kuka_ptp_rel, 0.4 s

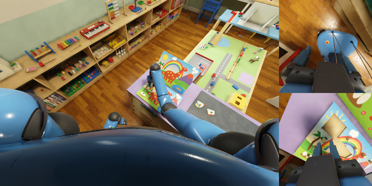R joints -18 28 74 0 -101 1, 575 -56 836, 0 0 -100, 30 -96 0, 28. L joints -11 -34 119 0 -84 11, 216 190 726, 0 0 -100, 0 -100 0, 94. Torso joints 674. Base. Camera 94 7 1580, 46 5 -89, 11 -99 0

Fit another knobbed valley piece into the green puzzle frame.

R: PTP_REL {A1 6.22, A2 -12.47, A3 19.19, A4 0.00, A5 -6.48, A6 -4.32}
L: PTP_REL {A1 0.19, A2 0.00, A3 -0.03, A4 0.03, A5 0.03, A6 -0.19}
